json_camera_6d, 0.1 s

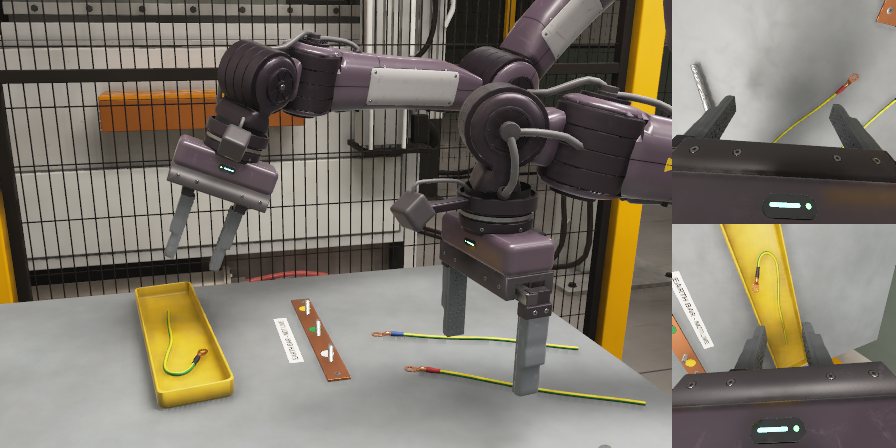R -160 32 728, -37 91 18, -91 -31 -28, 40. L 140 117 599, 0 96 28, -34 -26 90, 110. Camera 345, 0 -96 -28
{"right": {"position": [-0.160, 0.032, 0.728], "rotation": [0.197, 0.269, -0.943, -0.910, -0.309, -0.278], "gripper": 0.040}, "left": {"position": [0.140, 0.117, 0.599], "rotation": [-0.940, 0.098, -0.326, -0.340, -0.259, 0.904], "gripper": 0.110}}

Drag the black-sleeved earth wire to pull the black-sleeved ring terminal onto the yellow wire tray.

{"right": {"position": [-0.159, 0.028, 0.726], "rotation": [0.196, 0.268, -0.943, -0.911, -0.307, -0.277], "gripper": 0.040}, "left": {"position": [0.140, 0.117, 0.599], "rotation": [-0.940, 0.097, -0.326, -0.340, -0.259, 0.904], "gripper": 0.110}}
